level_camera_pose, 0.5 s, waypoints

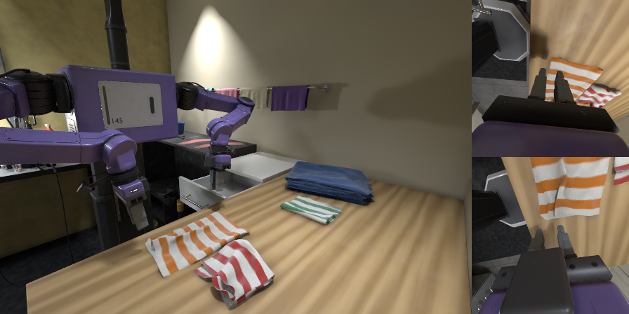R -262 321 517, 14 99 7, 68 -4 -74, 29. L -70 314 735, -5 98 -20, 71 -10 -69, 20. Base. Camera 1230, 0 26 97, 100 -1 0
R435580379514599507568496426029 L482578434495598480571490431020 B500500500

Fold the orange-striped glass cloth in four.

R447596379498600504550504413029 L482579434
